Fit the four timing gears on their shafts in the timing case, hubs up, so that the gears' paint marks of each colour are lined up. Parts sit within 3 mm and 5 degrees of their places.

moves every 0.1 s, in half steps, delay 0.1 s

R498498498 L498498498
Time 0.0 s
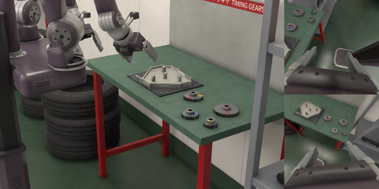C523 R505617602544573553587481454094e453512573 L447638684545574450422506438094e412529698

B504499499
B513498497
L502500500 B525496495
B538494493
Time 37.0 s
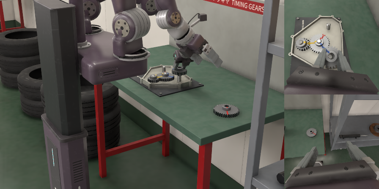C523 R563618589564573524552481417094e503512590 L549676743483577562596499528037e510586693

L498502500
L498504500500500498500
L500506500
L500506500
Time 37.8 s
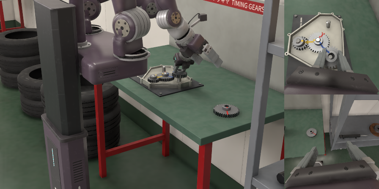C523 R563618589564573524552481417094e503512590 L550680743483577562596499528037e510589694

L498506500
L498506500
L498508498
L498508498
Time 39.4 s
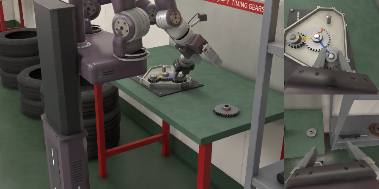C523 R563618589564573524552481417094e503512590 L550687743483577562596499528037e511596694

hold
hold
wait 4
L498498500500500500522
hold
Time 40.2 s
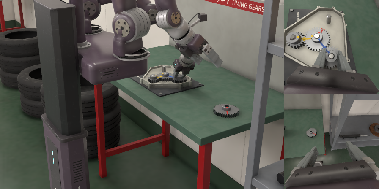C523 R563618589564573524552481417094e503512590 L550687743483577562596499528037e511596694

hold
hold
hold
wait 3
L496498500
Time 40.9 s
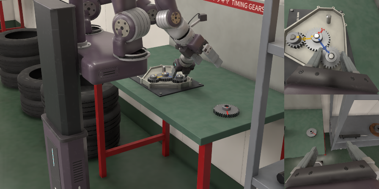C523 R563618589564573524552481417094e503512590 L550687743483577562596499528059e511596694

L496498498500500498500
hold
hold
hold
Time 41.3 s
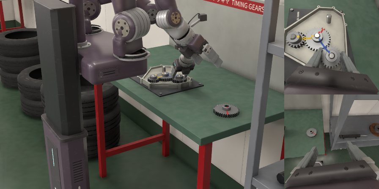C523 R563618589564573524552481417094e503512590 L549687743484577562596498527059e510595694

L505480490500504500500
L513466475500512500500
L527466453502530500500
L540478432502546500500
L549486417502558500500
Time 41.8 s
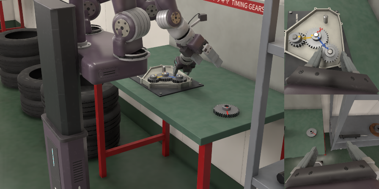C523 R563618589564573524552481417094e503512590 L553682738491577564599498517059e510590690

L554494407502564500500
L557498404502566500500
L557500402502566500500
L557504398502566500500
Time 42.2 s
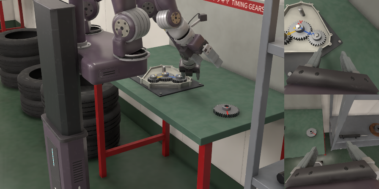C523 R563618589564573524552481417094e503512590 L565680718520575563596499472059e508585679

L560506392502566498500
L563506388500566496500
L563506384500566496500
L563508382500566498500
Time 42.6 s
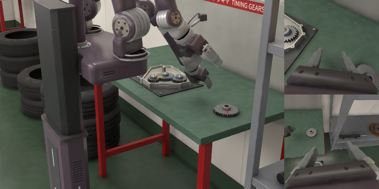C523 R563618589564573524552481417094e503512590 L580681692551573545567499426059e505588669

L563512382500564498500
L558512392500558498500
L550512407500548498500
L538514432498532498500
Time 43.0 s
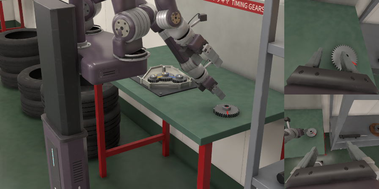C523 R563618589564573524552481417094e503512590 L592684668565573521530501405059e507594664

L525514458498518498500
L514506481
L505500494
hold
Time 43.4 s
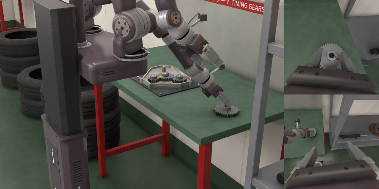C523 R563618589564573524552481417094e502512590 L597687660568572513519501402059e509597663

hold
hold
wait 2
L500498504
hold
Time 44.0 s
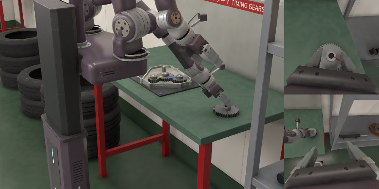C523 R563618589564573524552481417094e503512590 L597687660568572513519500402059e509597663

hold
hold
L498500500
L498506500
L500508498
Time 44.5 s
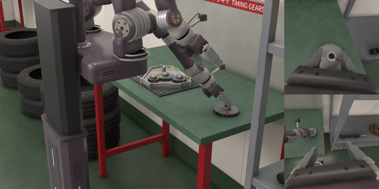C523 R563618589564573524552481417094e503512590 L598687660568572513519500402059e509598663

L500508498
L500508500
L500510500
L500510500
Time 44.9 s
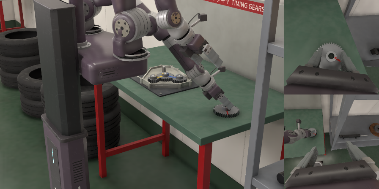C523 R563618589564573524552481417094e502512590 L598690660568572513519500402059e509601663

L498508500
L498508500500500498488
hold
L498500500
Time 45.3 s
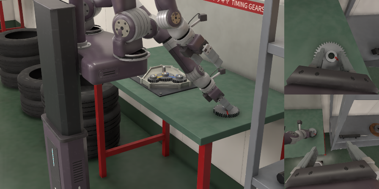C523 R563618589564573524552481417094e502512590 L598692660569572513519500402047e509603662

hold
L498498502500500500460
L498498502500500500460
L498498500500500500490
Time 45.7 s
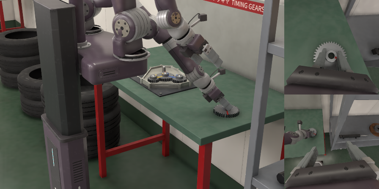C523 R563618589564573524552481417094e502512590 L598692660569572513519500402037e509603662

L498498500500500500490
L498498502500502500490
hold
L498498502500500500500
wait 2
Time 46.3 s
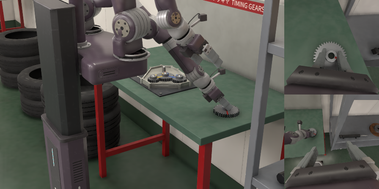C523 R563618589564573524552481417094e503512590 L598692660569572513518500402037e509603663

L498474504
L495448510500500500500
L487420527500506502500
L468410551500512504500
L453420579499516506500
